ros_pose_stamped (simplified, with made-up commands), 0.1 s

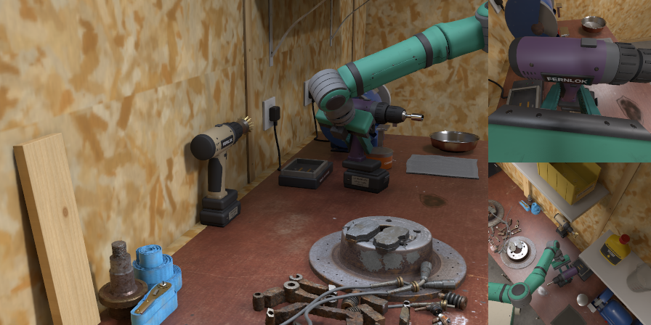R 179 -695 1005, -61 -46 -64, -51 85 -12, 38. Camera 960 485 1375, -35 -89 -28, -93 37 -3
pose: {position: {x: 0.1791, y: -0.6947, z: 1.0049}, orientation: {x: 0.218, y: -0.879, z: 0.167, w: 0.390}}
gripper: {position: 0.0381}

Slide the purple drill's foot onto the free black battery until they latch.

pose: {position: {x: 0.1745, y: -0.6865, z: 1.0073}, orientation: {x: 0.219, y: -0.879, z: 0.164, w: 0.392}}
gripper: {position: 0.0000}
